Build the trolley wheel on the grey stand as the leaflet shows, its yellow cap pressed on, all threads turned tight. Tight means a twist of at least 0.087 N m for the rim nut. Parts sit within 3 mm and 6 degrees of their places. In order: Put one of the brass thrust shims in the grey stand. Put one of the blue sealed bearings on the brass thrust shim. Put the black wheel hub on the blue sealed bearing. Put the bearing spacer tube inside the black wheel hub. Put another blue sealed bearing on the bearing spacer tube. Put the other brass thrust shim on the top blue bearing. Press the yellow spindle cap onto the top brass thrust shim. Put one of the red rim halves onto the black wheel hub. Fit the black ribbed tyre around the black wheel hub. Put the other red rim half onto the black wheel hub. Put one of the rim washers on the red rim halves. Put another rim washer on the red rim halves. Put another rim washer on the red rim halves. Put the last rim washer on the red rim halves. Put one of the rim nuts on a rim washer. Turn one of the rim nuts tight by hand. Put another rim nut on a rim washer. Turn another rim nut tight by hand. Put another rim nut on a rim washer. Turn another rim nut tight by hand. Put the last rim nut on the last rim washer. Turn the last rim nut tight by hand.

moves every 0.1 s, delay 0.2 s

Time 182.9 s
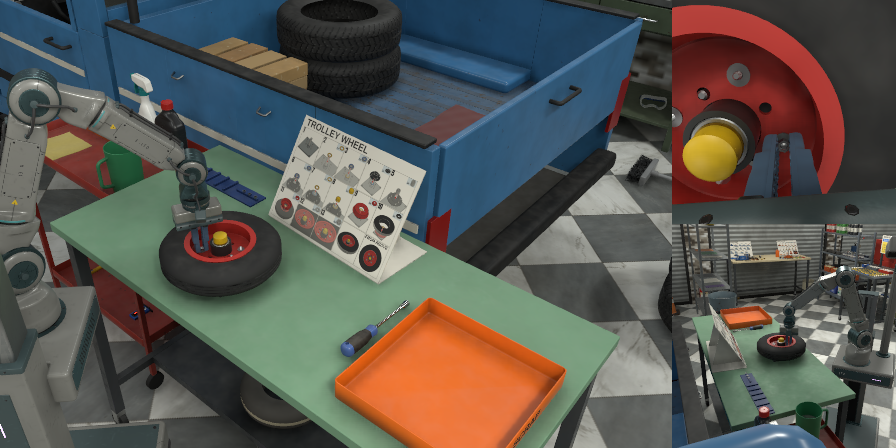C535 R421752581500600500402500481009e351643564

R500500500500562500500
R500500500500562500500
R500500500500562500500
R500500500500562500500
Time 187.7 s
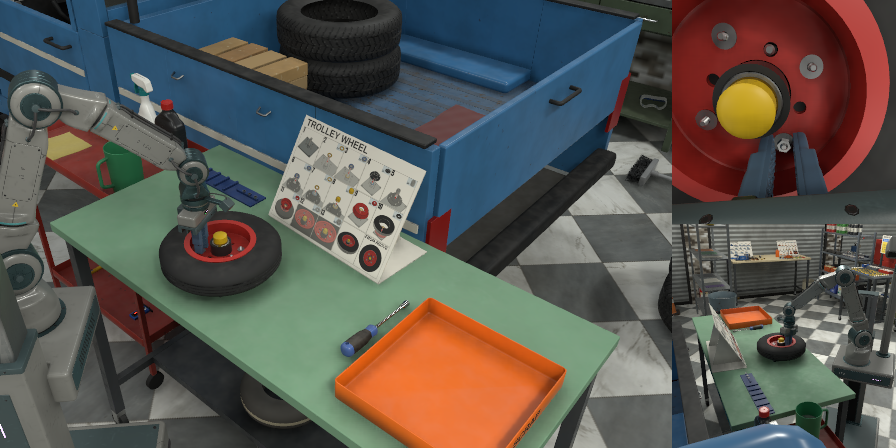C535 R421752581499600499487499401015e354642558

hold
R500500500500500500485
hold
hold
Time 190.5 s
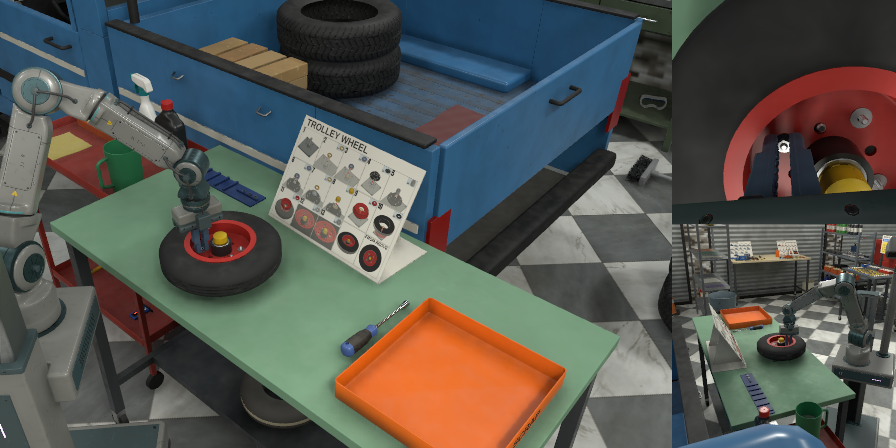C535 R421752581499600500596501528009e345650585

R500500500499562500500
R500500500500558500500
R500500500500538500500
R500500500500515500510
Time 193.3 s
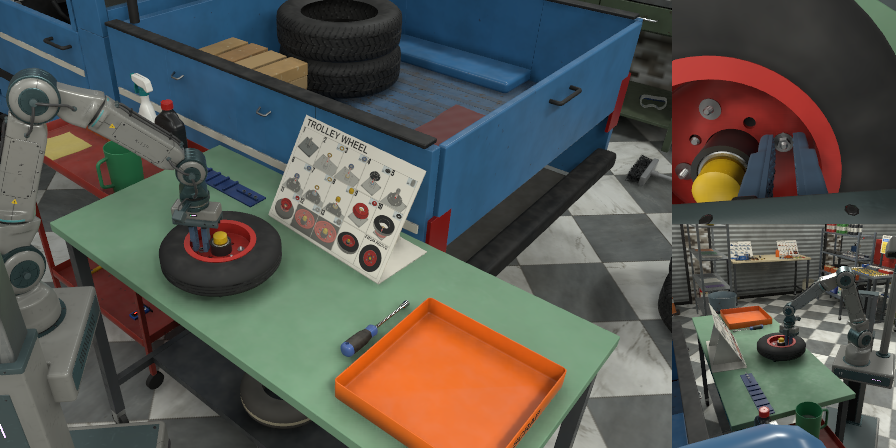C535 R421752581500600499400500493015e351643563

R500500500500438500500
R499500500500438500500
R500500500500438500500
R500500500500442500500
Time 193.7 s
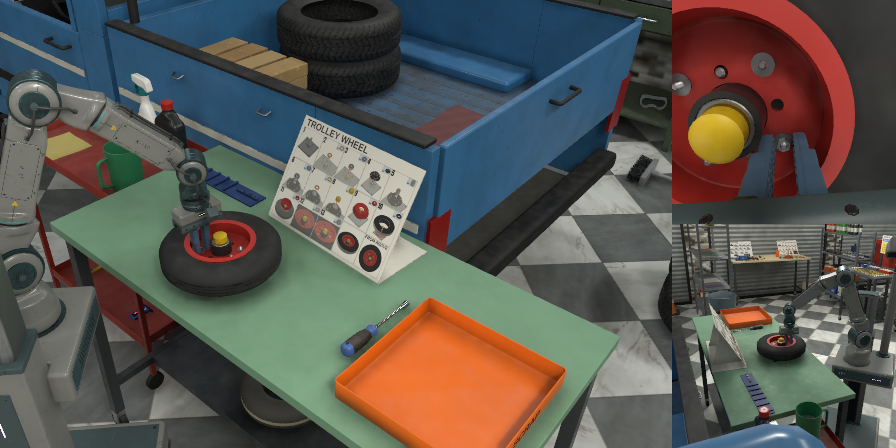C535 R421752581500600500441500419015e353642560

R500500500500462500500
hold
hold
hold
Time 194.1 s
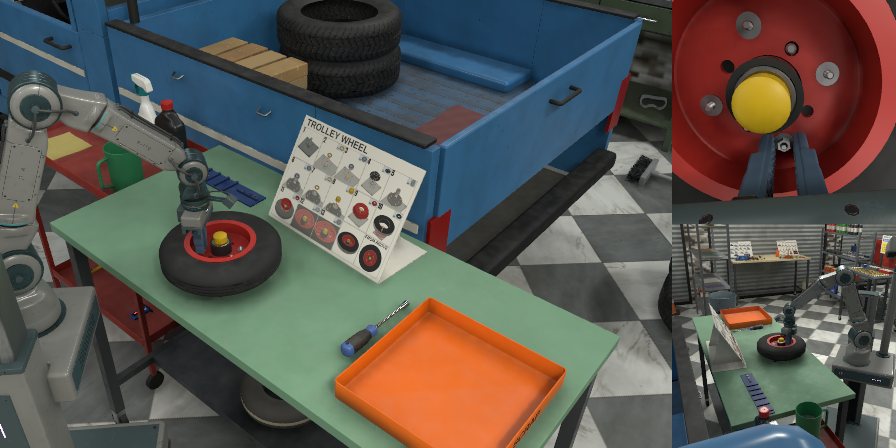C535 R421752581500600500493500400015e353642558

R500500500500500500485
hold
hold
hold
R500500500500513500500
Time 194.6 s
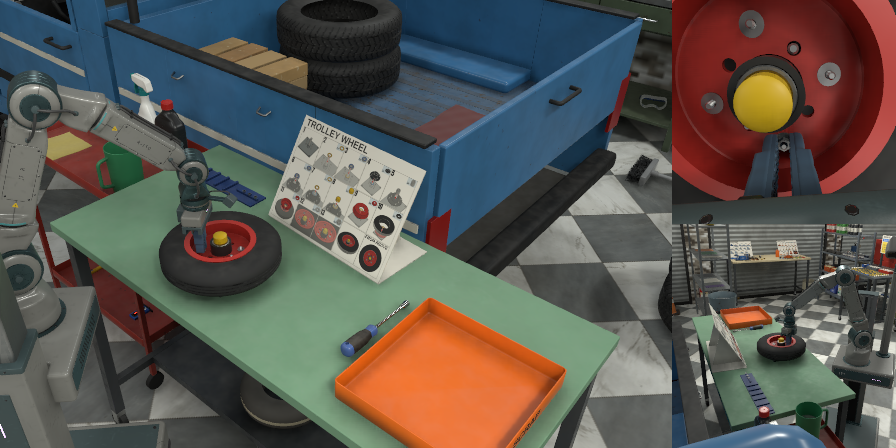C535 R421752581500600500493499400009e353642558

R500500500500537500500
R500500500500555500500
R500500500500561500500
R500500500500561500500
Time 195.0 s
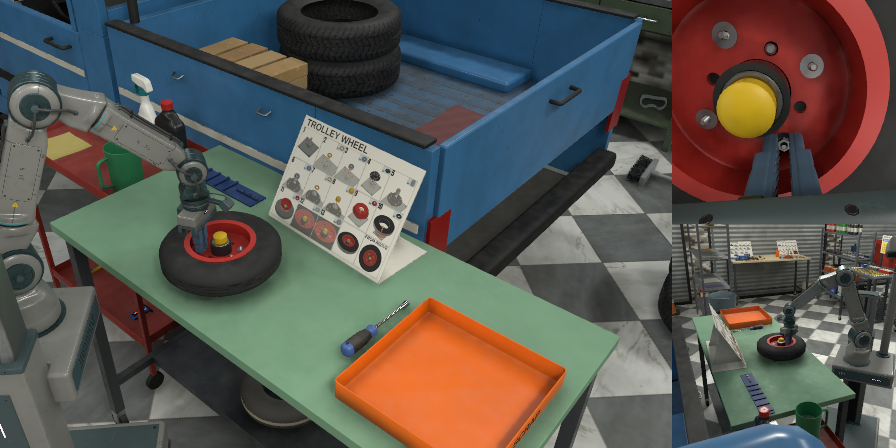C535 R421752581500600500451499413009e353642559

R500500500500562500500
R500500500500562500500e496501512
R500500500500562500500
R500500500500562500500
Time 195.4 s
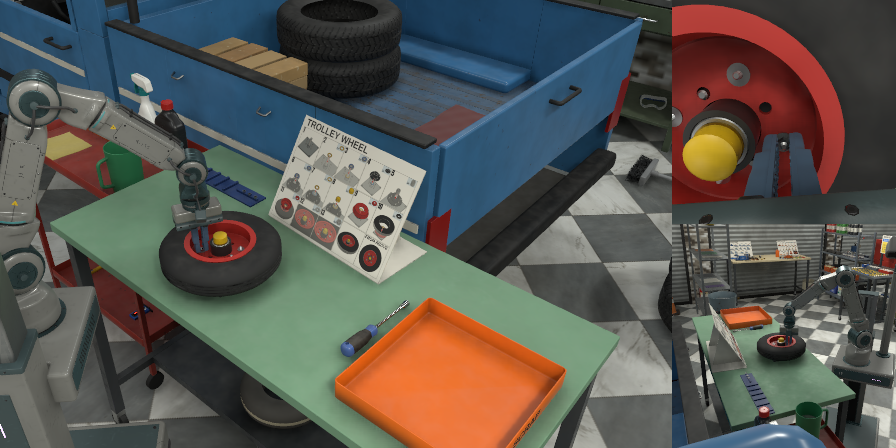C535 R421752581500600500402500481009e351643563

R500500500500562500500
R500500499500562500500
R500500500500562500500
R500500500500562500500
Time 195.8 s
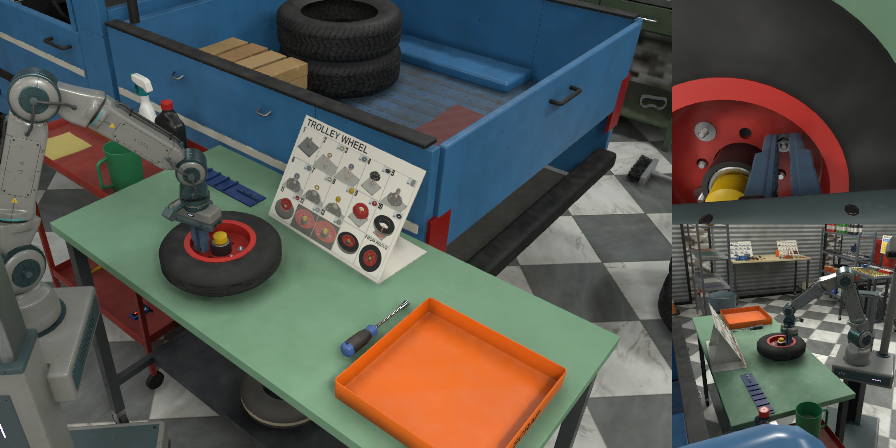C535 R421752581500600499429500571009e350643567

R500500500500562500500
R500500500500562500500e495505518
R500500500500562500500
R500500500500562500500
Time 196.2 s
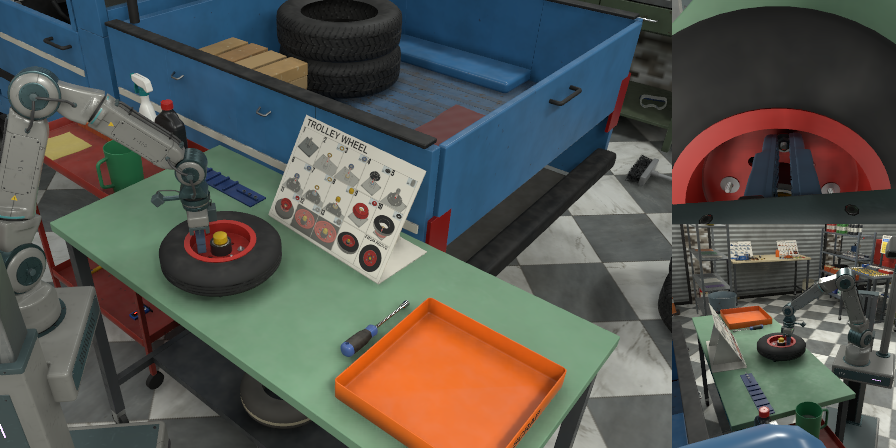C535 R421752581500600500509501600009e348645573

R500500500500562500500
R500500500500562500500
R500500500500562500500e494512527
R500500500500562500500
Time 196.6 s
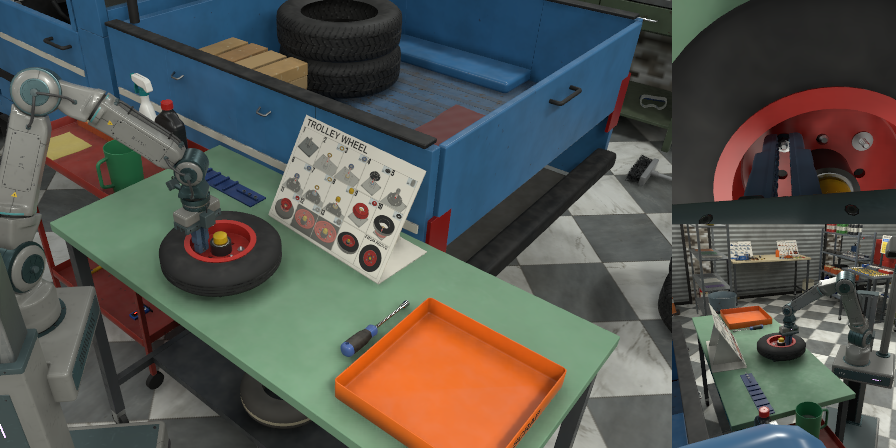C535 R421752581499600499575501566009e346648581

R500500500500562500500
R500500499500562500500
R500500499500562500500
R500500499499550500500
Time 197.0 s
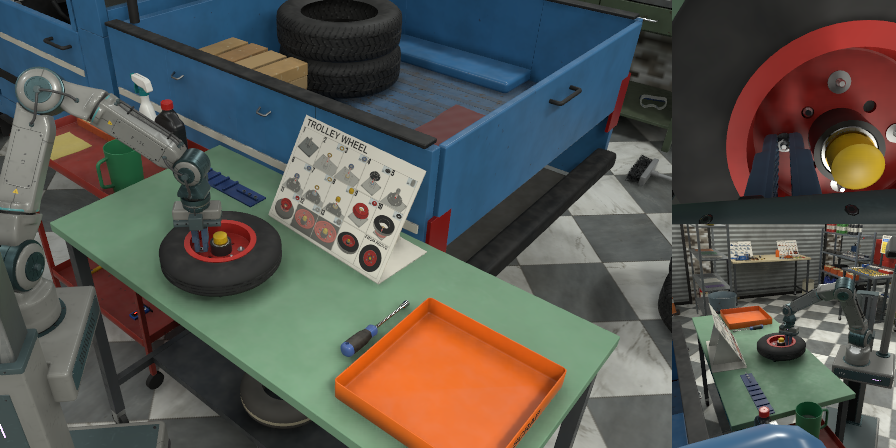C535 R421752581499600500599501485009e343654592

R500500499499527500500
hold
hold
R500500499500501500510
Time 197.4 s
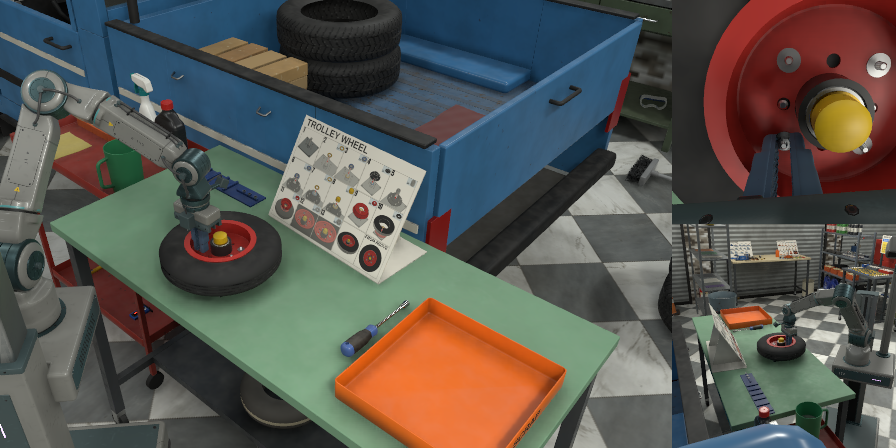C535 R421752581499600500583500444010e342658599

R500500499500501500505
R500500499500500500500
hold
hold
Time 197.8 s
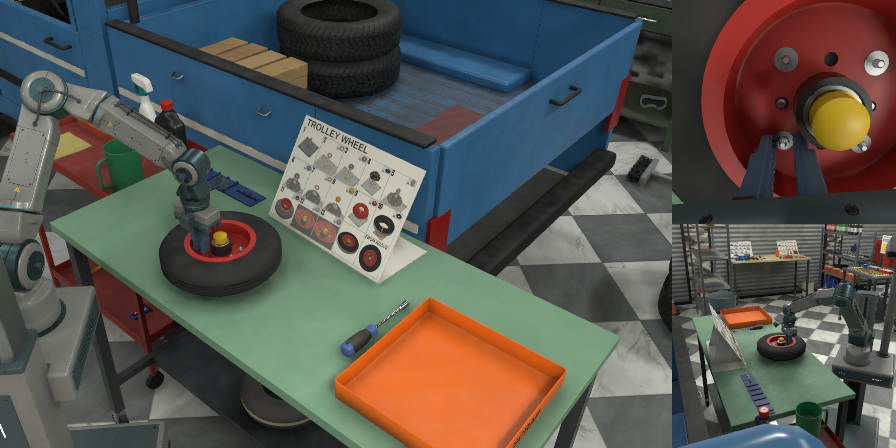C535 R421752581499600500583500444015e342658599

hold
Re500497495
Re502487481
R500500500e505479468
Re506478464
Re507481465
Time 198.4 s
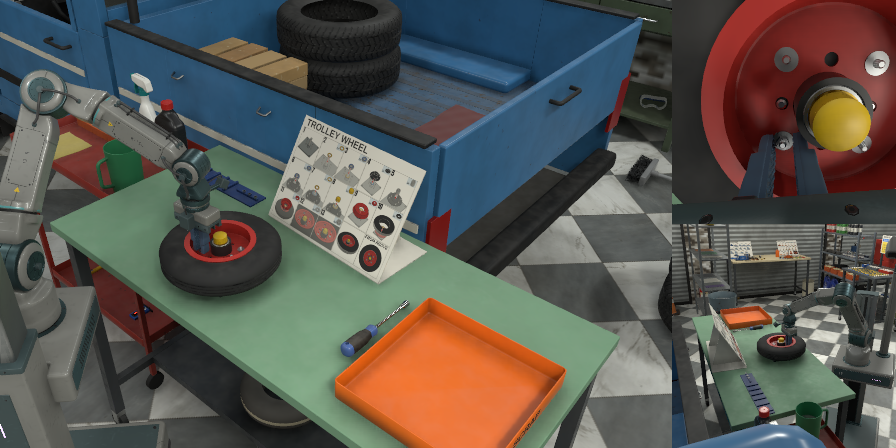C535 R421752581499600500583500444015e343654592

Re507484467
R500499501e507486468
Re507489471
Re507491473
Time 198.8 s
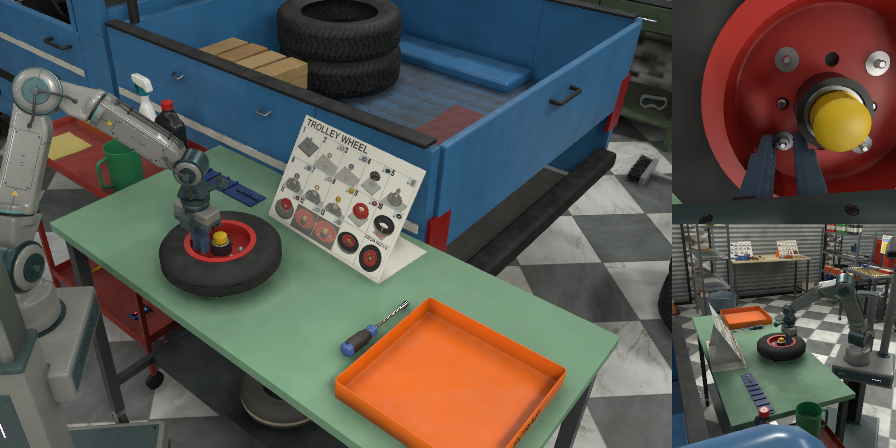C535 R421752581499600500583500444015e346647578

Re507493475
Re507494477
Re507495479
Re506496480
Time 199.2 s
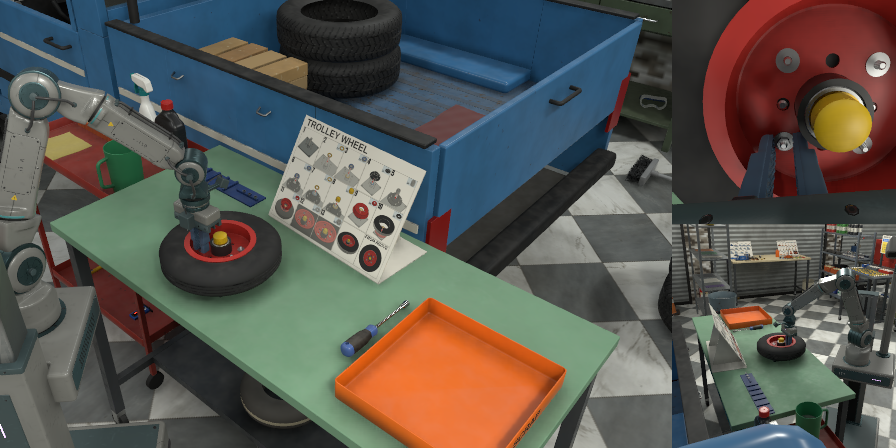C535 R421752581499600500583500444015e350644568

R500499500e506497481
Re505498485
hold
hold
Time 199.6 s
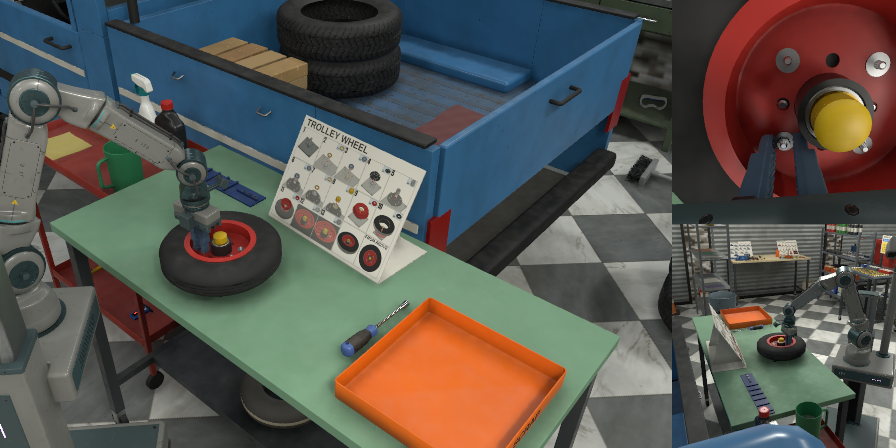C535 R421752581499600500583500444015e352642561

hold
R500492500
R500483500
R500469501500499500500
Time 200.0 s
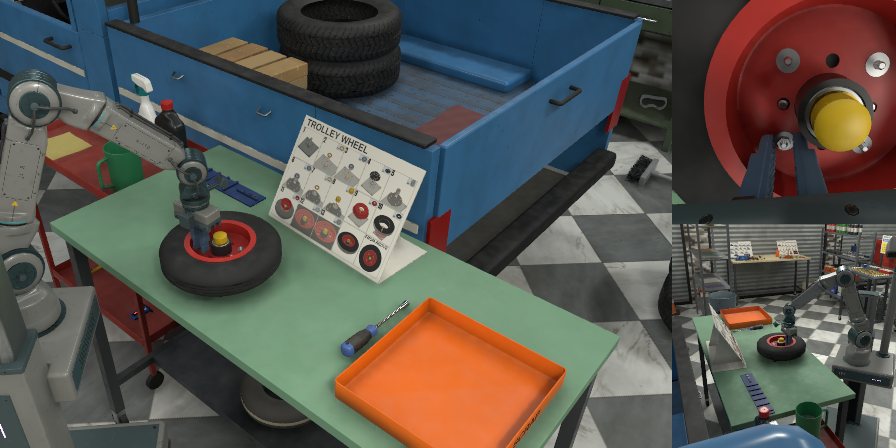C535 R421751581499600500583500444015e352642560

R501459505500497500503
R503456515500490500500
R505460527500482500500
R508476543500473500500
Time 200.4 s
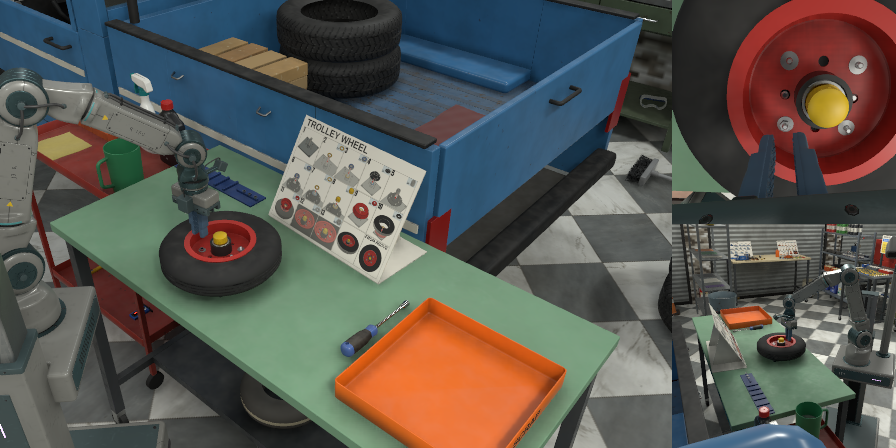C535 R421736584500600500586500448015e347640556

R510492554500465500500
R512507562500460500500
R513513564500458500500
R512515564500458500500e530521532
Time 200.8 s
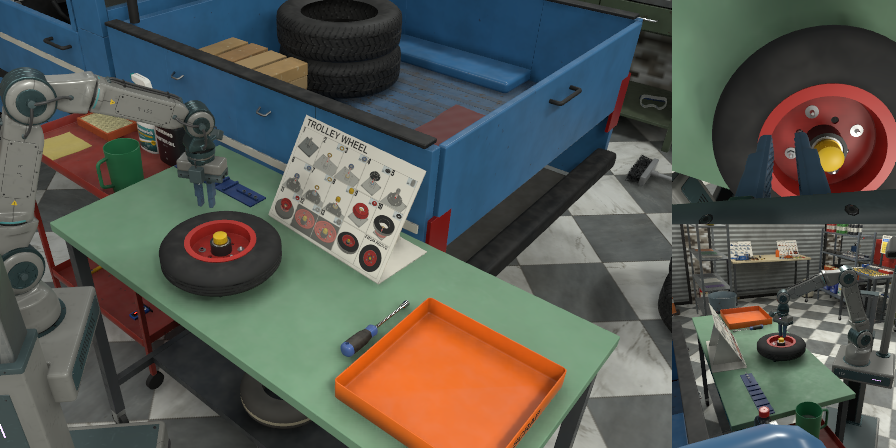C535 R425731604500600499600500492018e352643565

R512515565500458500500e531524531
R512514564501458500500
R513515564501458500500
R512515564501458500500
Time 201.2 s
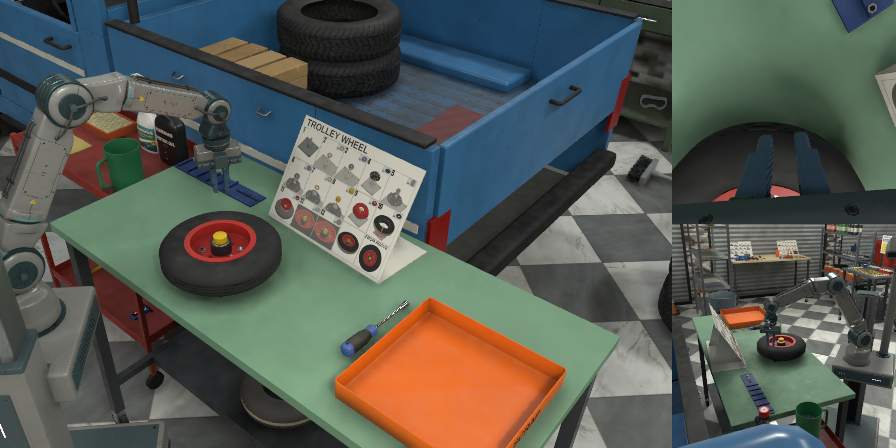C535 R430737630499600499587501549018e364653578

R512516564500458500500
R512520561500460500500
R511527555501464499500
R509532540501474499500
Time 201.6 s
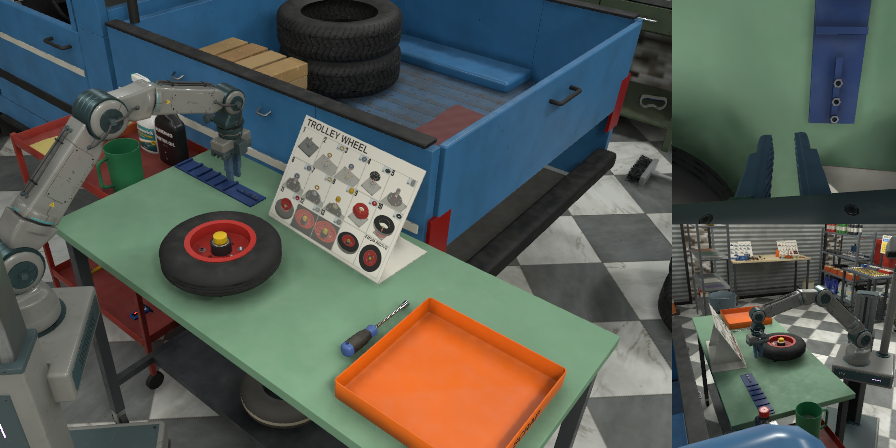C535 R434743656499600498545502589018e375670594

R505532524501483499500
R502526511500492500500
R501517504500497500500
R501508501
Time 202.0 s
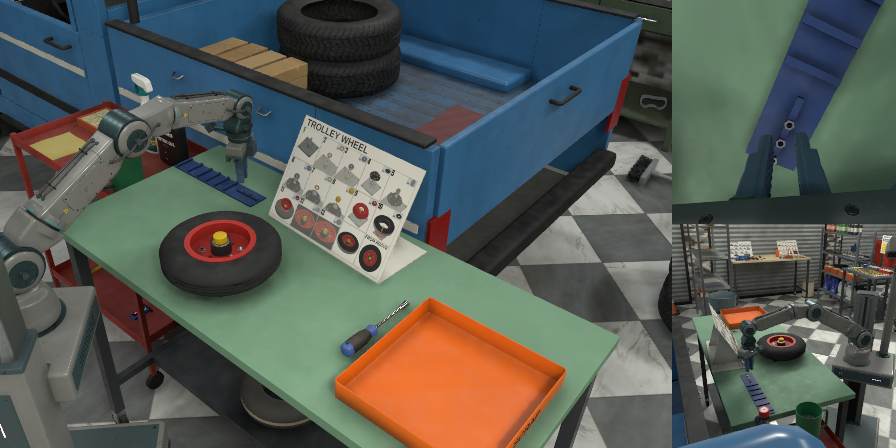C535 R437756668500600498519502598018e380684602

hold
hold
hold
hold
R500504500
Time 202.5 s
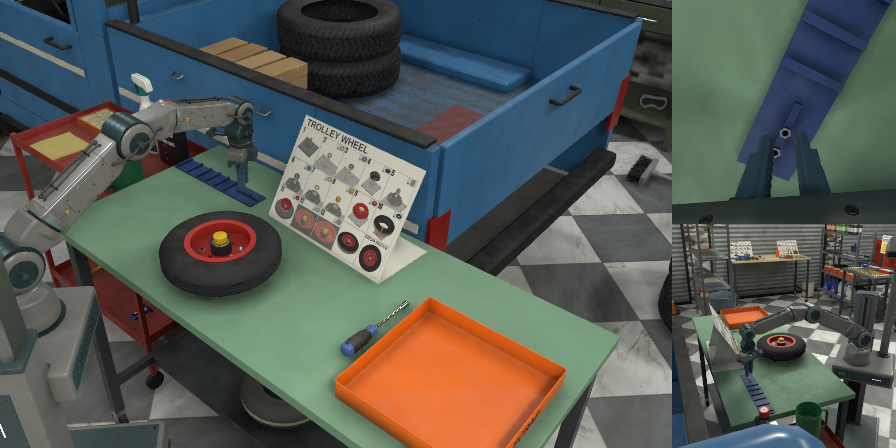C535 R437758668500600499519501598018e380685602

R500509500
R500513500500501500500
R501514500
R500511500
R500508500
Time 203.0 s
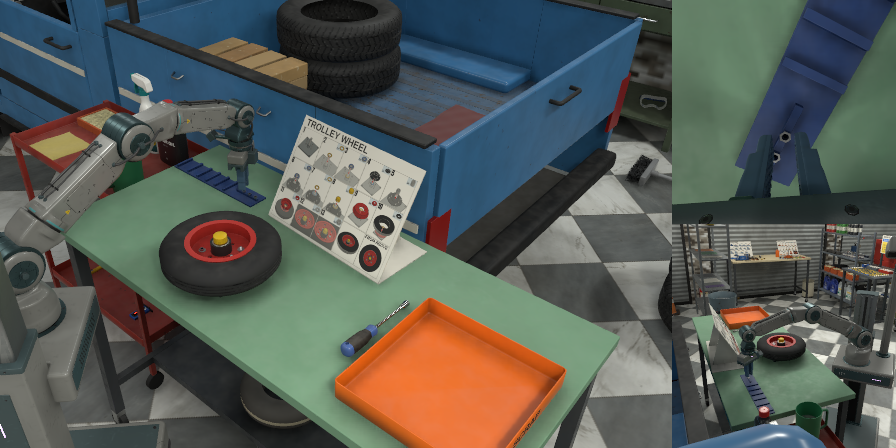C535 R437762668500600499520501598018e381686603

hold
hold
R500500500
R500500500501500500482
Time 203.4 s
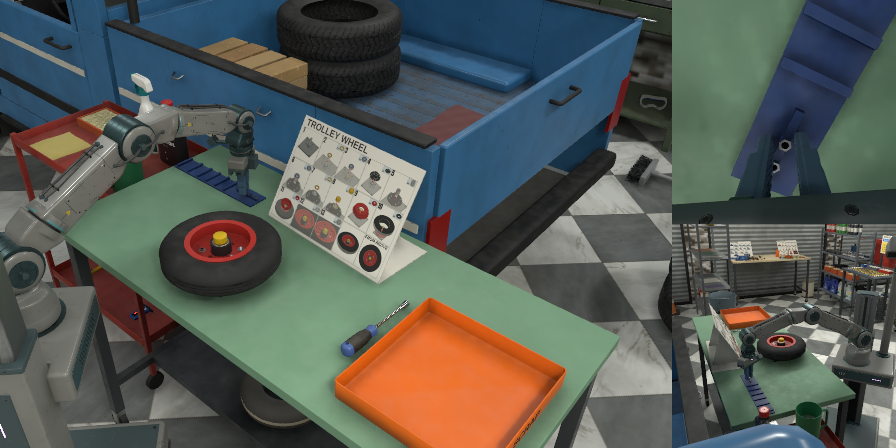C535 R437764668500600499520501598018e381687603

hold
R500500500500500500500
hold
hold
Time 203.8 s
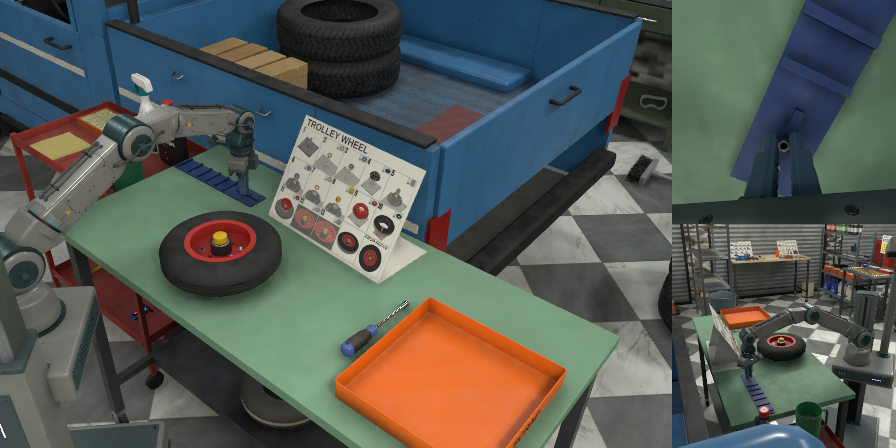C535 R437764668500600499520501598009e381687603

hold
R500492499
R500482499500499500500
R500465495500496500500
R501453490500491500500
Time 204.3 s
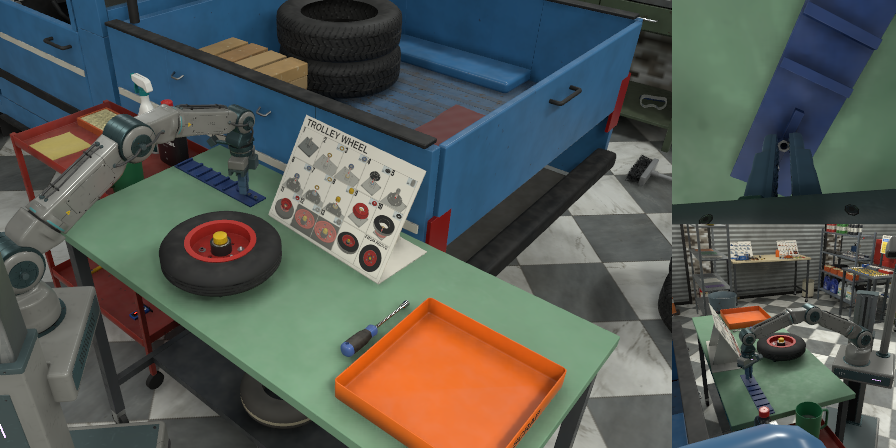C535 R437763668500600499519501598009e381686603

R502452479500481500500
R502461469500471500500
R503475461500464500500e500467464
R503486457500461500500
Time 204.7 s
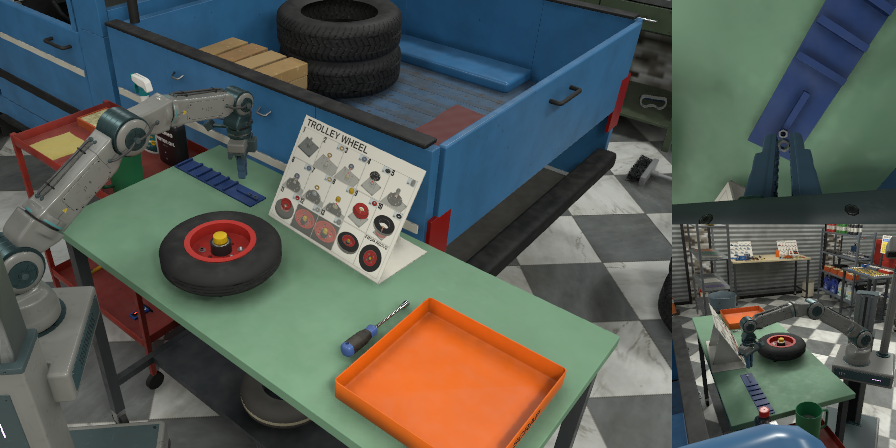C535 R438744660500600499494501600009e379675595

R504493455500459500500
R503494455500458500500
R503493455500458500500
R504493455500458500500
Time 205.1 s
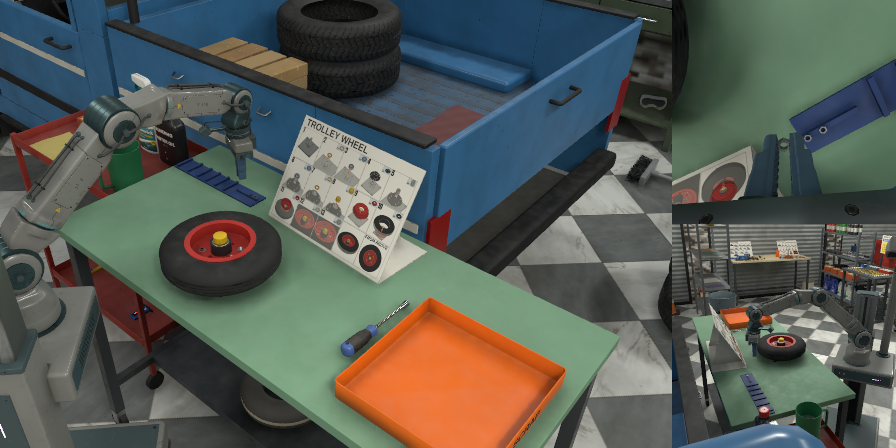C535 R439740645500600500448500585009e379664580

R504494455500458500500
R504494455500458500500
R503494455500459500500
R504494455500459500500
